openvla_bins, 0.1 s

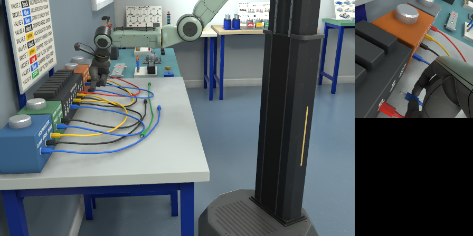R -367 -115 1648, -19 98 10, -9 -12 99, 0, tips 22 41 129, 25 68 132, 8 54 75, -14 52 66. Base. Camera 1357, -1 -94 -35

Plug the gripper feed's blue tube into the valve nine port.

127 128 128 128 128 128 0 128 130 127 128 126 127 128 128 128 128 127 129 128 128 128
